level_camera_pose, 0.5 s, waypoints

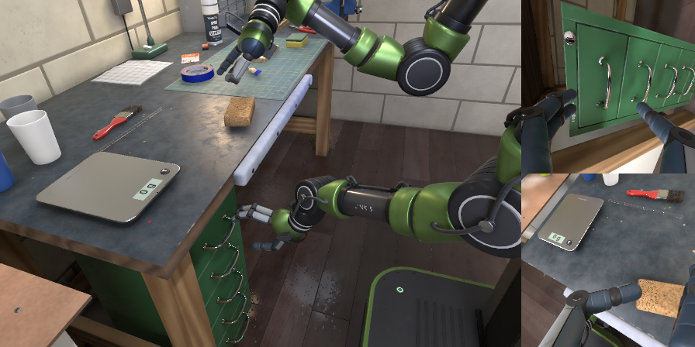R -95 272 680, -60 78 -18, -16 11 98, 59, tips 0 27 116, 12 103 128, -12 103 128. L -72 615 603, -85 43 32, 40 90 -15, 84, tips 0 49 145, 12 -51 146, -12 -52 146. Camera 691, -4 59 81, 100 7 0
R476568420440578482484511598059t500500500i500500500m500500500 L482654401415543532540590485084t500500500i500500500m500500500

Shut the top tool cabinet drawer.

Ri500499501 L496648395415542532539591485081i500503500m500504500
